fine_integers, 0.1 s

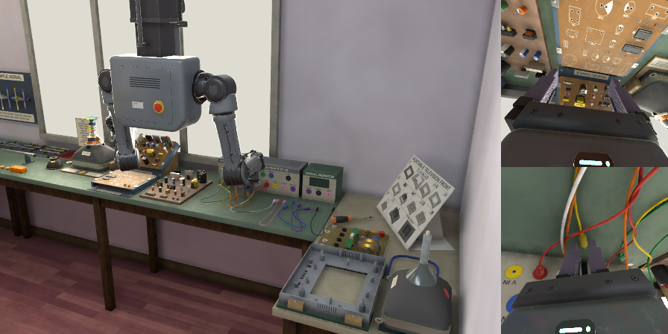R 455 -188 33, 34 19 -92, -49 87 0, 21. L 336 439 184, 39 -1 -92, 2 100 0, 94. Base. Camera -1500 -1006 887, 87 36 -33, 38 -92 0
45497,-18793,3321,-6920,26642,1422,2096,33648,43945,18409,249,27429,-79,9400,0,0,0

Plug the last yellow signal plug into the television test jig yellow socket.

45535,-18886,3221,-6921,26644,1418,2100,33664,43930,18410,248,27428,-87,9400,-4,-1,0
